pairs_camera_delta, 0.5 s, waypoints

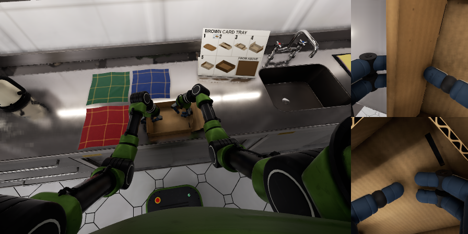R 30 -18 1001, -15 59 80, 94 34 -8, 12, tips 0 -15 130, 12 14 130, -12 14 130. L -161 29 962, -28 50 82, 95 1 31, 28, tips 0 25 129, 12 -20 128, -12 -21 128. Base. Camera 873, 0 -48 -88

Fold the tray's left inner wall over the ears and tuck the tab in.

R: position x=+0 y=+4 z=+5 rotation rx=-0.5 ry=-0.4 rz=+0.1 grip=+4 thumb thumb_x=+0 thumb_y=+0 thumb_z=+0 index index_x=+0 index_y=+6 index_z=+4 middle middle_x=+0 middle_y=+0 middle_z=+0 | L: position x=-1 y=+1 z=+4 rotation rx=-0.4 ry=-2.9 rz=+1.6 grip=-19 thumb thumb_x=+0 thumb_y=-6 thumb_z=-3 index index_x=+0 index_y=+7 index_z=-2 middle middle_x=+0 middle_y=+8 middle_z=-2 | base forward=+0 left=+0 turn_left=+0.0
